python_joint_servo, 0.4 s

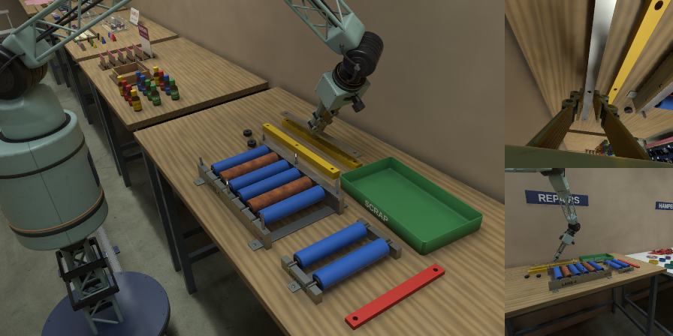R joints 33 60 79 32 66 37, 811 -307 75, 0 57 -82, -100 0 0, 23. Torso joints 244. Base. Camera 71 -1301 715, 37 76 -54, 86 -49 -10
arm.servo_j([0.570, 1.048, 1.378, 0.557, 1.144, 0.653])
arm.gripper.move(0.023)
torso.move(0.244)
base.move(0.000, 0.000, 0.000)

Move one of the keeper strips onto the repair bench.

arm.servo_j([0.570, 1.067, 1.374, 0.559, 1.132, 0.644])
arm.gripper.move(0.000)
